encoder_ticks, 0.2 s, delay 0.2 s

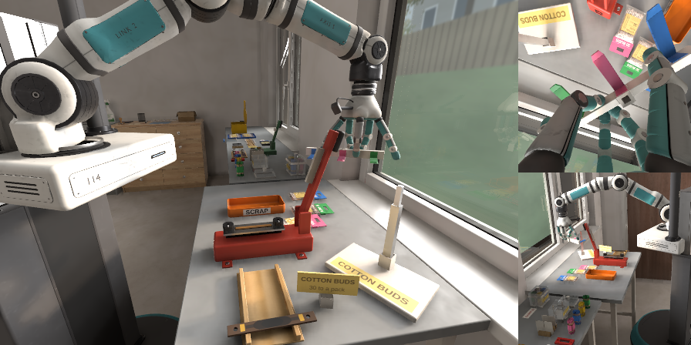R joints -30 51 60 -2 71 -51, 655 338 222, -1 -5 -100, 14 99 -5, 8, tips 0 -12 146, 89 -29 145, 6 10 146, -6 9 146, -95 -31 143. Torso joints 656. Base. Camera 559 -365 386, -24 92 -32, 97 25 -2
1703,2625,2731,2023,2858,1468,8,0,-12,146,89,-29,145,6,10,146,-6,9,146,-95,-31,143,656,0,0,2048

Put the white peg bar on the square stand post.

1789,2670,2636,2018,2881,1488,12,0,14,125,88,-28,145,-4,-12,130,4,-14,129,-94,-31,143,656,0,0,2048
